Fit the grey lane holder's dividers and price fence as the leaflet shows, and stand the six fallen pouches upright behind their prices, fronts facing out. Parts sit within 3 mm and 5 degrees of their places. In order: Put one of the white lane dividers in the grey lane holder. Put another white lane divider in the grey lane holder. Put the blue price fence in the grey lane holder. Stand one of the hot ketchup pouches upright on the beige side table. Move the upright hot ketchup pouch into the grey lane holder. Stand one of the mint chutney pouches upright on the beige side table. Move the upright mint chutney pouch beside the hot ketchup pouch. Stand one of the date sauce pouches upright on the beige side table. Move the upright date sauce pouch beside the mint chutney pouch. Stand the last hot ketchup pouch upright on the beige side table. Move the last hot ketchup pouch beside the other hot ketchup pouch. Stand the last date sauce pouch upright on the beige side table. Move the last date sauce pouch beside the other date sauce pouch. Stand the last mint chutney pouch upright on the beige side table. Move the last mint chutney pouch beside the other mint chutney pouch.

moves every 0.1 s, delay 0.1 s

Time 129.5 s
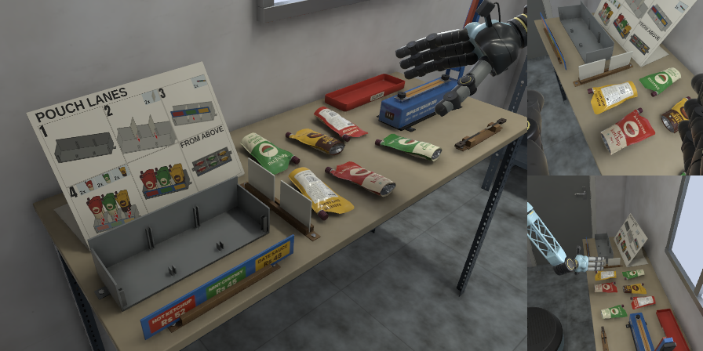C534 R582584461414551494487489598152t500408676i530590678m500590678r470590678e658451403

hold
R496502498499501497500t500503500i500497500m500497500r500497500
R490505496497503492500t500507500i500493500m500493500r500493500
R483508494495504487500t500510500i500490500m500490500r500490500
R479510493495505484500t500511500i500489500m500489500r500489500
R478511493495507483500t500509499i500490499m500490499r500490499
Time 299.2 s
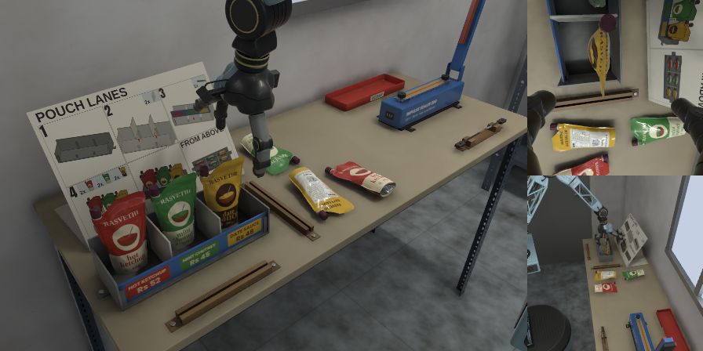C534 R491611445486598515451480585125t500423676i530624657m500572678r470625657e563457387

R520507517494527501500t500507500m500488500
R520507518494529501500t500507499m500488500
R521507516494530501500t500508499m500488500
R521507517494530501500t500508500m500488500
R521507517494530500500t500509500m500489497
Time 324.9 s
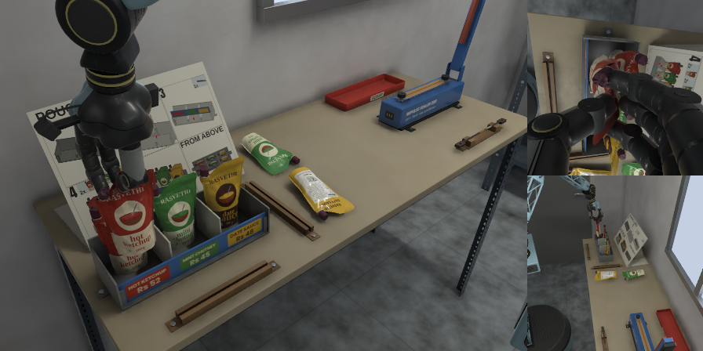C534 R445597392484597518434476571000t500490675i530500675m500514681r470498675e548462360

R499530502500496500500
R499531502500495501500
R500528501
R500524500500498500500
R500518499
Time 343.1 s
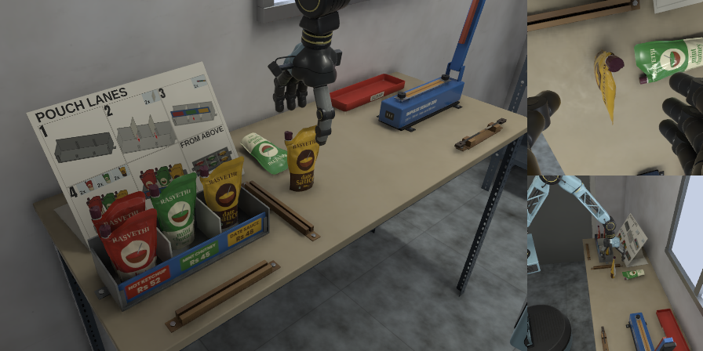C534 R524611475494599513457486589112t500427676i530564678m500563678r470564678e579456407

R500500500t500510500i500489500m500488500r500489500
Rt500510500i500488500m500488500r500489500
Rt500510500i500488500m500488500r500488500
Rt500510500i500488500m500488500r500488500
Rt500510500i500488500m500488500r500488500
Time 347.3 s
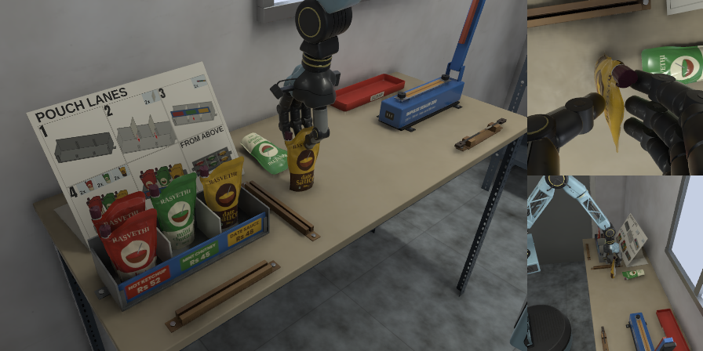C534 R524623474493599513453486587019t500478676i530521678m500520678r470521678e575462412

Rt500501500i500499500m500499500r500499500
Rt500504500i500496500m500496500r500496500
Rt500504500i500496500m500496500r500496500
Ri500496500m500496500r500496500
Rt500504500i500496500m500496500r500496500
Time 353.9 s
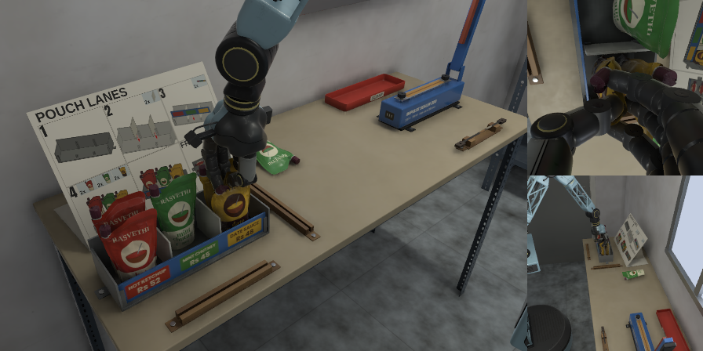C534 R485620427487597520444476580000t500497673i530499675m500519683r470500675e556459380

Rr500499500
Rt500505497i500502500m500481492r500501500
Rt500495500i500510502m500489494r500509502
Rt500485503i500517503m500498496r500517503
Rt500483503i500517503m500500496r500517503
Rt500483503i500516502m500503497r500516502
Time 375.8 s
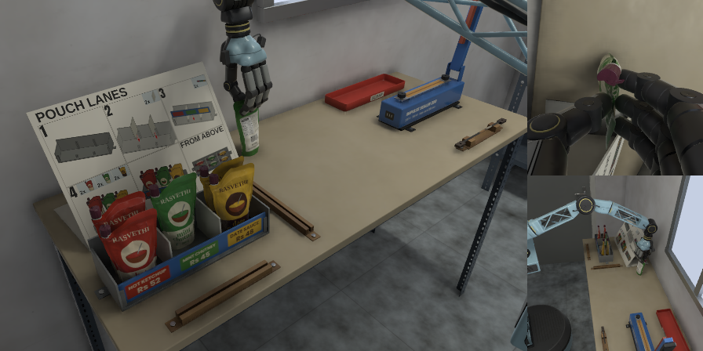C534 R490623517511599492580486441001t500486678i530507679m500510680r470506679e540513430

Rt500510495i500496498m500491496r500496498
Rt500516493i500495497m500488495r500494497
Rt500519492i500493497m500486495r500493497
hold
hold
Ri500498499
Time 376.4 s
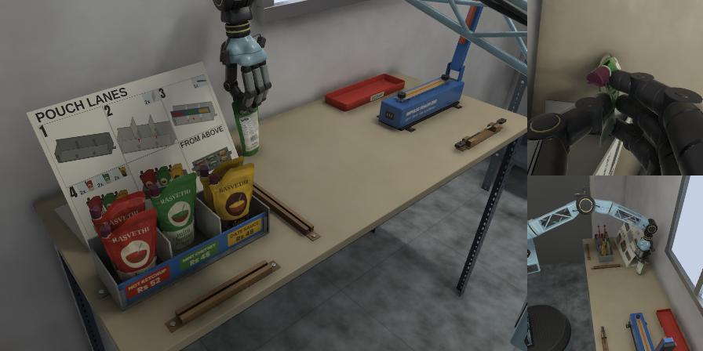C534 R490623517511599492580486441000t500487677i530500676m500511680r470500676e540513430

hold
hold
R500497500
R500493499
R500485498500498500500
R500476495500497500500
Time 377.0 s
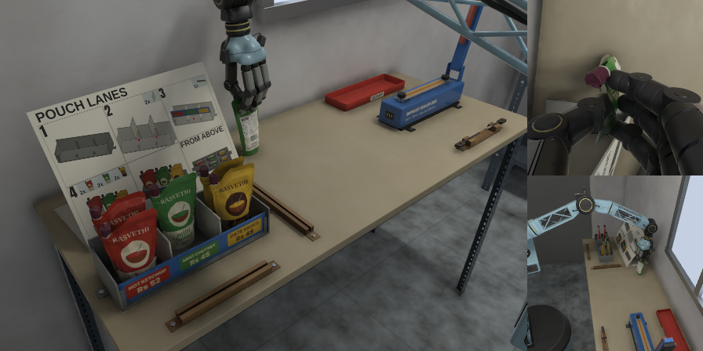C534 R490622517511599492580486441000t500489676i530499675m500512681r470499676e540512430

R500467490500493499500t500515493
R501460485500489499500
R501455477500482499500
R501451470500476499500
R500452462500469498500
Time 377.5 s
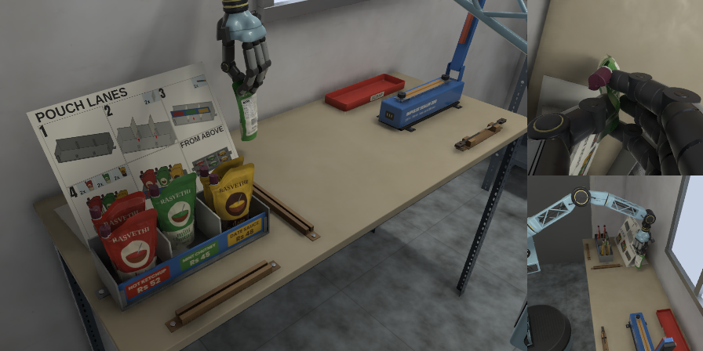C534 R490605510513599494589486456000t500491676i530499675m500514682r470499676e542498423

R500455457500464497500m500481492
R499460452500459497500
R497464448500456497500e522455462
R494470445500454497500
R491475444500453497500
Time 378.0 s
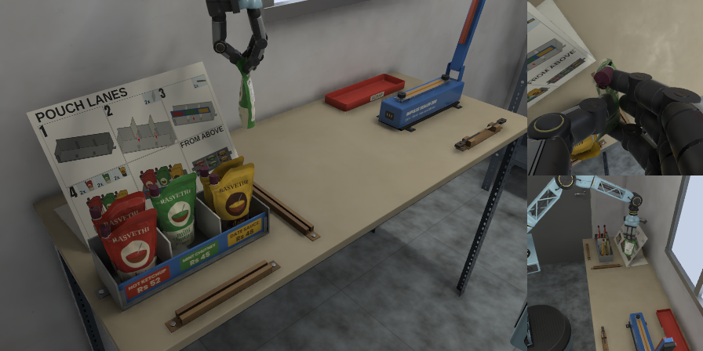C534 R489581484516598507594482530000t500491675i530499675m500514682r470499675e553468398

R488481442500453498500
R486486442501454498500
R484492441501454498500
R482495441501454498500
R481498441501455499500
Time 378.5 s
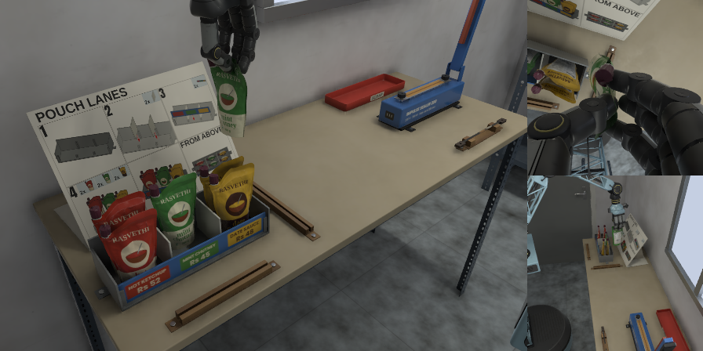C534 R482573454508598520537479590000t500491676i530499675m500514682r470499675e565454382

R481500441501456500500
R481504443501458500500
R482509446501461500500
R484517453500467500500
R486524461500473500500
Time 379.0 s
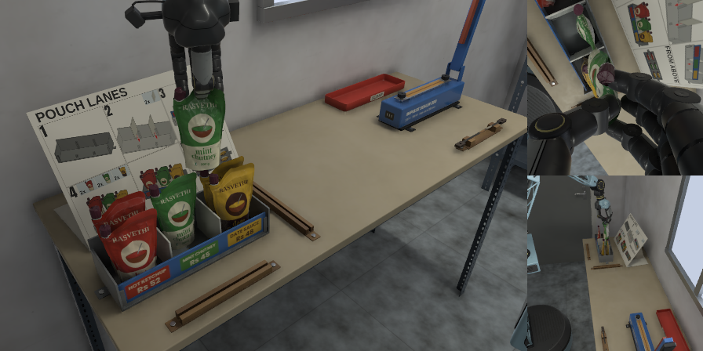C534 R471576424492597522463476590000t500495673i530499675m500517683r470499675e571449375

R489527470500480500500
R492528477500486501500
R496526486500492501500e490506506
R498523494500496501500t500507497
R500516499
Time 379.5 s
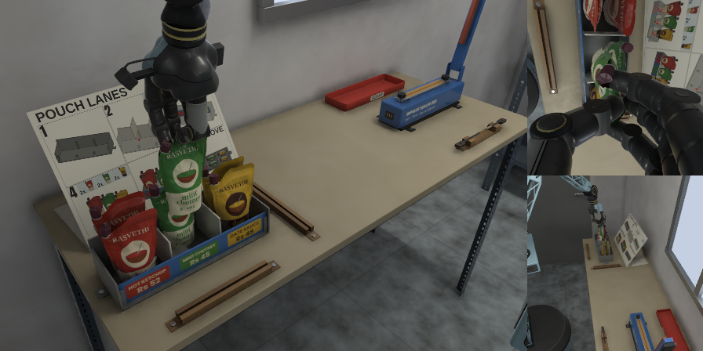C534 R467590411485597520439475575000t500498672i530499675m500519684r470498675e566452376

R500509499
R501502500
hold
hold
R500499500
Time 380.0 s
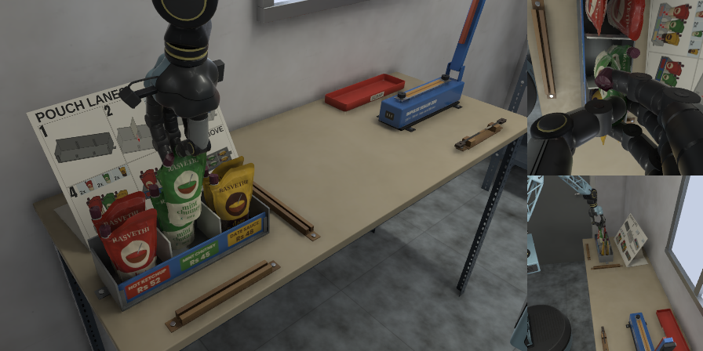C534 R467594411485597520438475575000t500500670i530499675m500520684r470499675e565452377

hold
Rt500503500
hold
hold
R500502500
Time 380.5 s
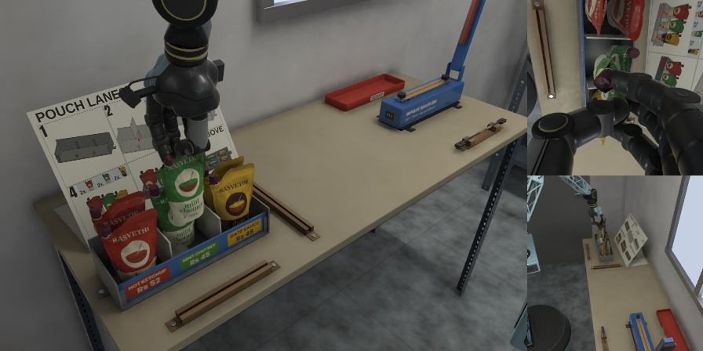C534 R467594411485597519438475575000t500503669i530499675m500521685r470499675e565452377

R499505500
R499510499
R498514499
R499520500
R498524500
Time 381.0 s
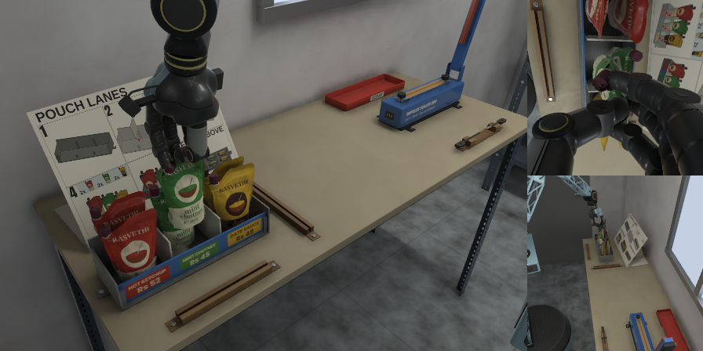C534 R466599410485597519438475575000t500498672i530499675m500519684r470498675e561455377

R498528500
R499529499t500509496m500477491
R500527500
R500523500t500511495
R500517500
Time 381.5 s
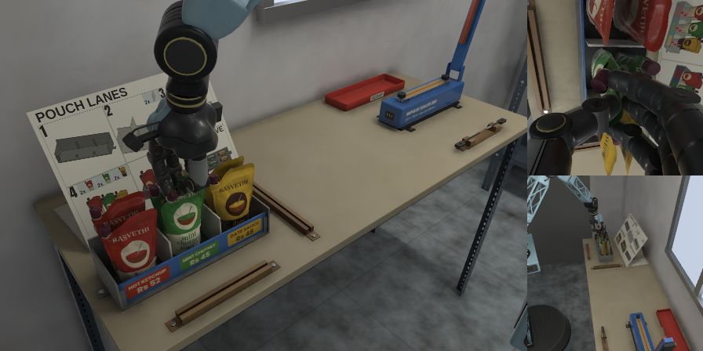C534 R465614410485597519438476575000t500494674i530499675m500517683r470498675e552462378

R500512499r500499500
R501507500
R501503500
Ri500498499
R500500500
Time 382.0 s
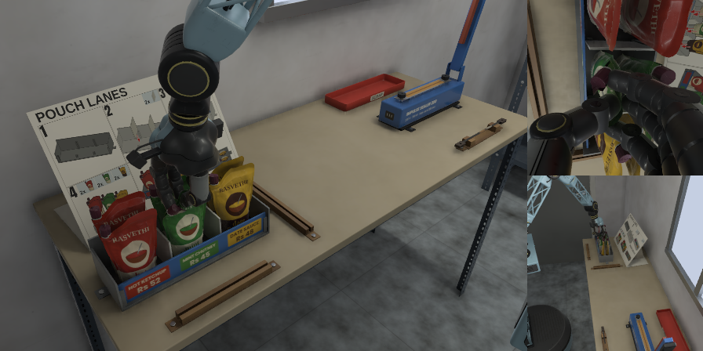C534 R465619410485597519438475575000t500494675i530499675m500517683r470498675e550463378

hold
Ri500499500
hold
Rt500505497i500505502m500484493r500505501
R500501500t500494499i500514502m500495495r500514502
Rt500486501i500519503m500502495r500515502
Rt500484501i500517502m500504496r500518502
Ri500514501m500506498
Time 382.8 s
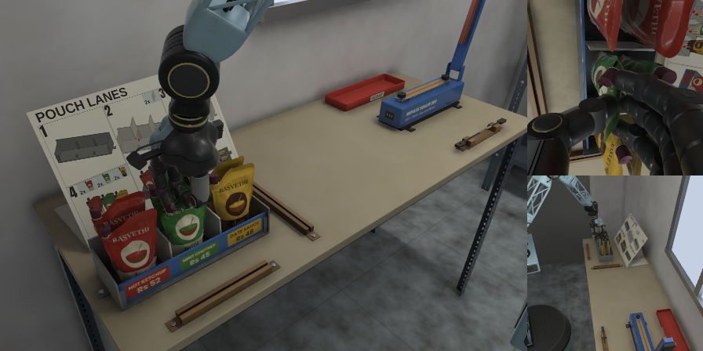C534 R465619410485597519438475575005t500487675i530511677m500515678r470510677e549464378

Rt500494501i500510501r500507501
hold
R500498500i500499500m500500501
R501492500
R501485500t500498500i500499500m500502501r500503500
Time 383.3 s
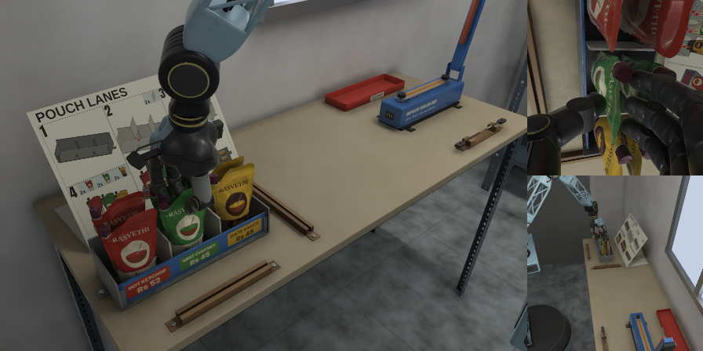C534 R465619410485597519438475575018t500478676i530522678m500520678r470519678e550463378

R500478500t500494500i500504500m500506500r500506500
R500474500t500492500i500507500m500508500r500508500
R500476500
R501482500
R499490500
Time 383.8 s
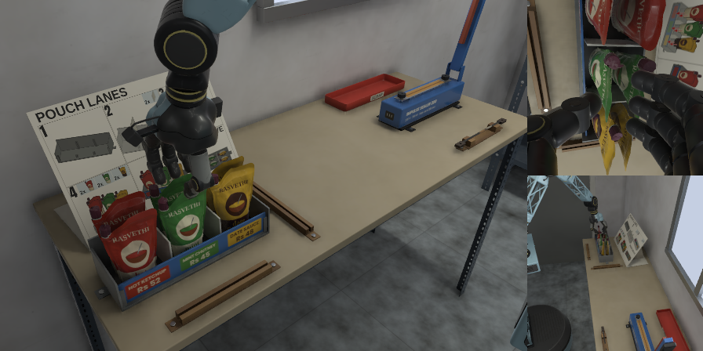C534 R465608410485597520438475575031t500472676i530526678m500526678r470526678e556458377

hold
hold
hold
R502492499
R505483496t500496500i500504500m500504500r500504500
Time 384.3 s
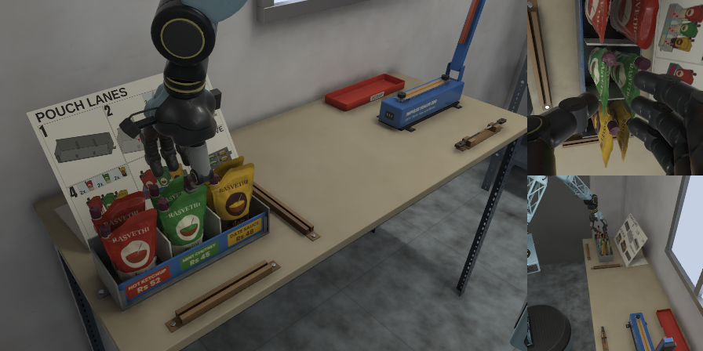C534 R465605410485597520438475575034t500470676i530527678m500528678r470527678e558457377

R512473490501500501500t500493500i500507500m500507500r500507500
R519469485503500502500t500490500i500510500m500510500r500510500
R527472480505500504500t500490500i500510500m500510500r500510500
R533478476506500505500
R536482476506500505500
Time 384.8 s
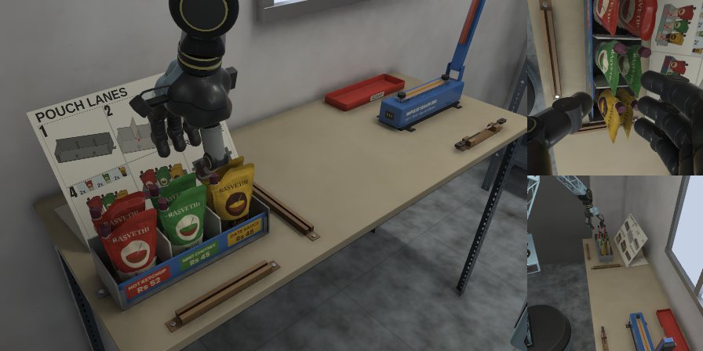C534 R474592403480595524440469573054t500461676i530538678m500538678r470538678e574446366

R534483477506500504500
R526487482505500503500
R517492488503500502500
R508497495
R503499499
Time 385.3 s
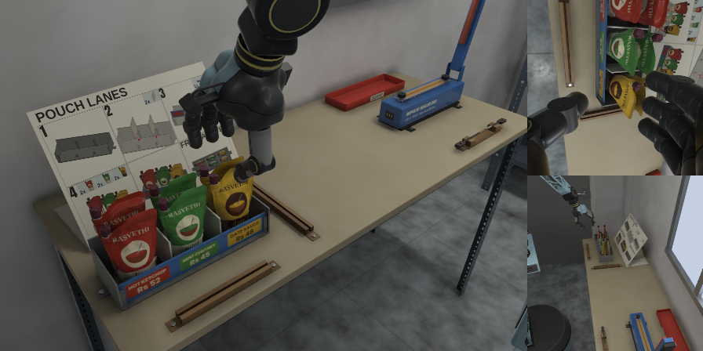C534 R488585394473591532442458570059t500458676i530540678m500540678r470540678e588439357

hold
hold
hold
hold
hold
